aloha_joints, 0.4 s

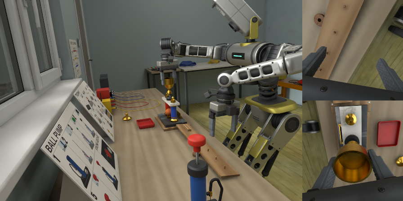R joints 98 31 -84 93 -83 100 -38, 460 -116 240, 0 0 -100, 98 19 0, 58. L joints 113 75 -126 123 -95 72 -30, 361 315 100, 7 -2 -100, -97 -23 -6, 97. Torso joints 335. Base. Camera 767 1084 463, -16 -95 -25, -98 18 -8
[1.964, 1.307, -2.198, 2.139, -1.656, 1.251, -0.521, 0.88, 1.709, 0.541, -1.464, 1.619, -1.445, 1.745, -0.668, 0.53, 0.335, 0.000, 0.000, 0.000]

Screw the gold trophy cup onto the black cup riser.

[1.964, 1.307, -2.198, 2.139, -1.656, 1.251, -0.521, 0.88, 1.689, 0.547, -1.470, 1.638, -1.460, 1.719, -0.659, 0.44, 0.335, 0.000, 0.000, 0.000]
